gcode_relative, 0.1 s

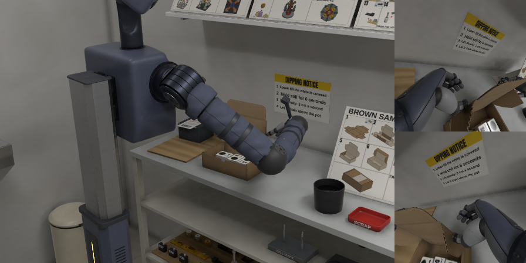R 580 -108 148, -12 86 -50, 99 7 -12, 33, tips 15 22 125, 21 70 126, 4 70 126, -13 71 121, -28 73 109. L 562 108 148, 0 -87 -50, -99 -7 12, 28, tips 15 -26 124, 21 -69 125, 4 -70 125, -13 -71 121, -28 -73 109. Base. Camera -806 -1396 878, 58 73 -36, 77 -63 -4

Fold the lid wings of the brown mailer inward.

T1 G91 G1 X-0.3 Y0.5 Z0.3 A0.0 B0.0 C0.0 S35.0
T2 G91 G1 X0.1 Y-0.4 Z-0.4 A0.0 B0.0 C0.0 S35.7
